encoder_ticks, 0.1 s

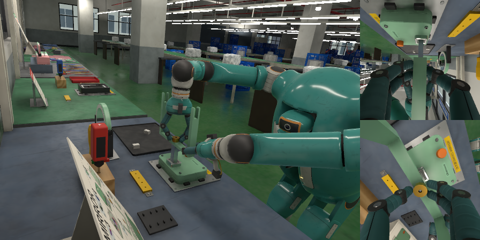R joints 102 45 -67 79 90 -95 -108, 564 -105 150, 1 -1 -100, -96 27 -1, 25, tips 0 -22 145, 12 20 147, -12 21 147. L joints 95 61 -86 95 -21 26 10, 546 -1 149, 13 -90 -42, 99 14 2, 20, tips 0 19 145, 12 -19 147, -12 -18 146. Torso joints 438. Base. Camera 863 650 483, -36 -88 -31, -93 35 9
3214,2559,1280,2950,3069,965,818,25,0,-22,145,12,20,147,-12,21,147,3124,2744,1069,3134,1805,2338,2159,20,0,19,145,12,-19,147,-12,-18,146,438,0,0,2048

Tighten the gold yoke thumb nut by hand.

3213,2559,1281,2950,3068,965,789,25,0,-22,145,12,20,146,-12,20,147,3123,2744,1070,3134,1805,2339,2159,5,0,13,143,12,-16,146,-12,-14,146,438,0,0,2048
